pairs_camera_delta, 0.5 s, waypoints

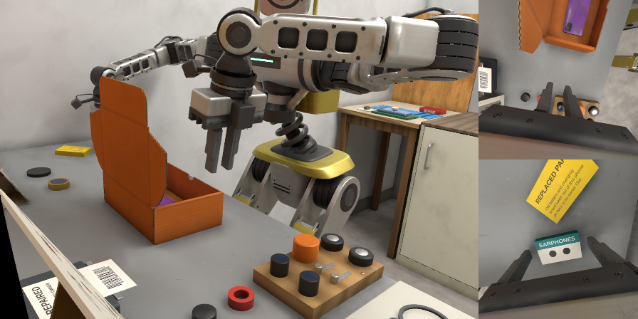R -420 -50 1297, -6 95 31, -71 -25 66, 109. L -32 5 666, -16 89 42, 78 -15 61, 22. Base. Camera 391, 5 -95 -30

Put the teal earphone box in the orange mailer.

R: position x=+0 y=+5 z=+2 rotation rx=-0.1 ry=+0.0 rz=+0.2 grip=-3 | L: position x=+0 y=+0 z=+0
